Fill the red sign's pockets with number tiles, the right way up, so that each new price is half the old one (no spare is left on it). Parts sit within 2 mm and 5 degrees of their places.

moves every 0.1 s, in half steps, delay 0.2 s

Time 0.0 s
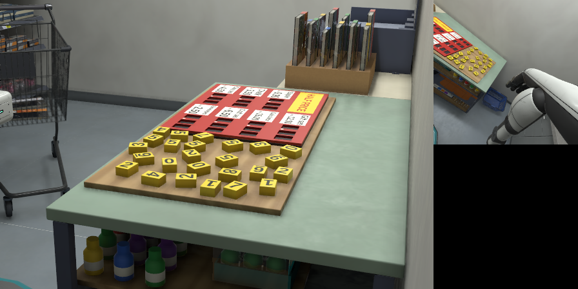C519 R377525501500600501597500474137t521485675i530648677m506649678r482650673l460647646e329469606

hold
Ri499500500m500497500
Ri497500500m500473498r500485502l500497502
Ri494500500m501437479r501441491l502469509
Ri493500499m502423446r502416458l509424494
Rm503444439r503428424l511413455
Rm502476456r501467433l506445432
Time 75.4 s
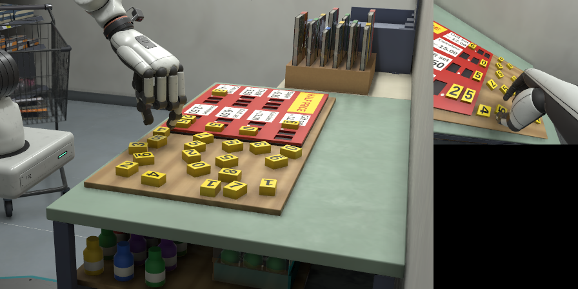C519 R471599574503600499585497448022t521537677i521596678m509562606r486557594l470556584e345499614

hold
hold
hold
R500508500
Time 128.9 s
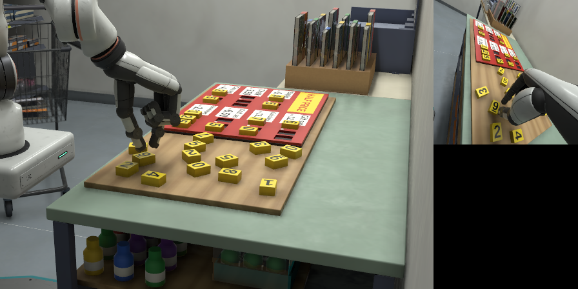C519 R468600541503600502581497559000t521551677i523582679m509562606r486557594l470556585e381499590

R489500513500492500500t500491500
R491500511500494500500
R493500508500494500500i500501500
R496502504
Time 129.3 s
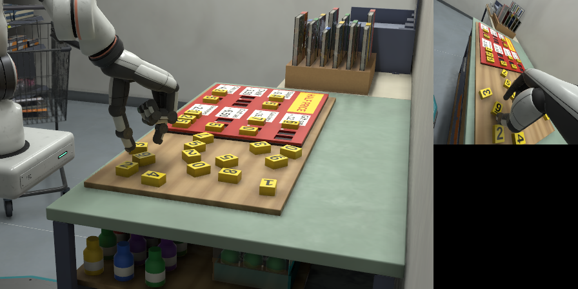C519 R466600543503600502578497563025t521534677i521599678m509562606r486557594l470556585e381499591

hold
hold
hold
R498506502
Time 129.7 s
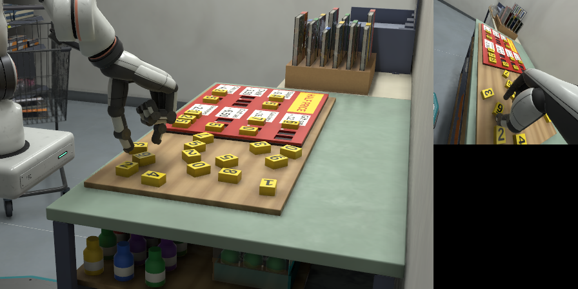C519 R465600544503600502576497565026t521533677i522599678m509562606r486557594l470556585e381499591

R498516502
R500522502
R500522500t501501500i500499500
R498518500t500505499i500496499m500500498r500500498l500500498
R498512500t500503500i499498500m500500499r499500500l500499500
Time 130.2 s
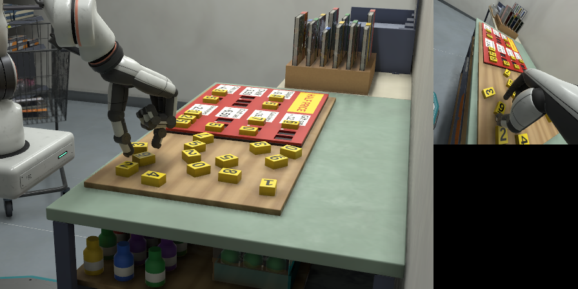C519 R465603544503600502576497565026t521533677i522599678m509562606r486557594l470556585e381499590

R500506500t500504500i500496500l500500501
R500504500t500503501r500500501l500500501
Rt500504500i500495500
Rt500499500i500499500
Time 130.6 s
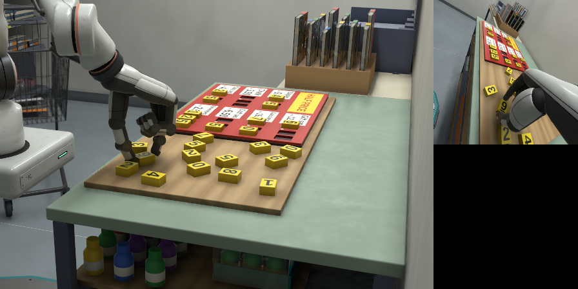C519 R465607544503600502576497565022t521537676i521597678m509562605r486557594l470555584e382499589

Rt500503499i500496499m500500499r500500498l500500499
Rt501505498i501494498m500500495r500500496l501500496
R498498502r500500496l501501496
R498490502t500507499m500500495r500500496l501501496
R498482502m500500496r500500496l501501496
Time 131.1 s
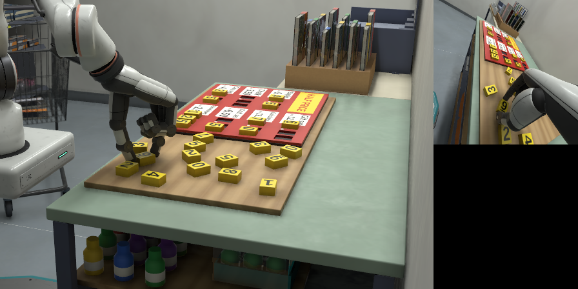C519 R465607544503600502576497565019t521538676i522594678m509562603r486557592l470555583e382499589

R498472500m500500496r500500496
R500464502500502500500m500500496r500501496l500501497
R509466513500506500500i500494499m500500496r500501496l500501497
R518474527500510500500
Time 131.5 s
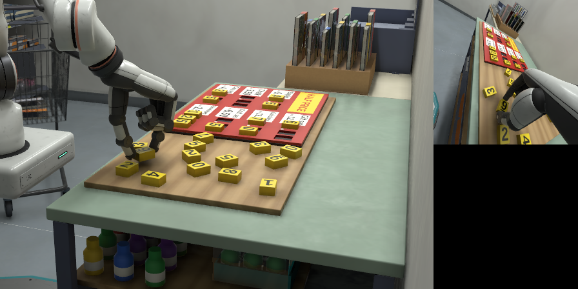C519 R465604544503600502576497565018t521539677i522594677m509562597r486557587l470557578e381499591

R532480550500518500500t501505499m500501497r499501498l500501498
R547482572500526500500
R556486584500530500500r499502499l500501499
R558488588500530498500
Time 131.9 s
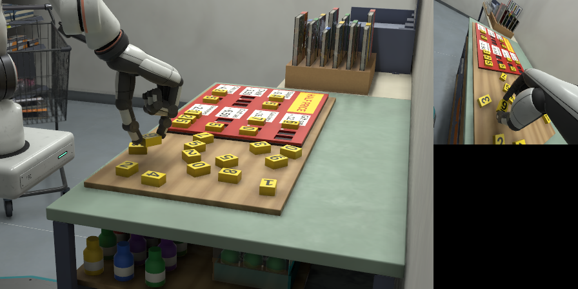C519 R468598548503600502580497560018t521539677i521594678m510562593r486558583l470558575e378498596

R560490591500528496500
R558492590500526496500
R560494591500524496500
R560496589500522496500
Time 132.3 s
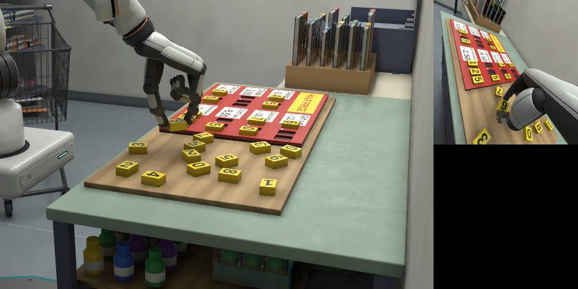C519 R480596566501600501591498541019t522539677i521594678m510563592r486559582l469559574e372496604

R560498589500520496500
R558498588500518496500
R560498591500518496500
R560500591500518496500
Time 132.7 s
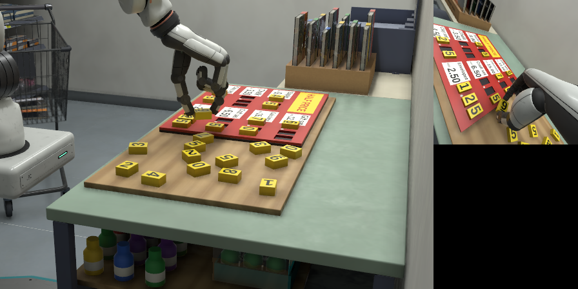C519 R495595587502600500597498523019t522539677i521594678m510563592r485559582l469559574e371496606

R560502589500516496500
R560502589502514498500
R560504589502514498500
R560506589500516496500
